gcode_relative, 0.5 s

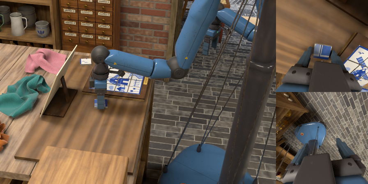R 220 -230 61, 0 0 -100, 0 -100 0, 94. L 389 472 33, 0 0 -100, 65 -76 0, 66. Base. Camera -465 1496 983, 45 -70 -56, -82 -57 5

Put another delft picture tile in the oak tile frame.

T2 G91 G1 X0.0 Y0.0 Z0.5 A0.0 B0.0 C0.0 S43.8
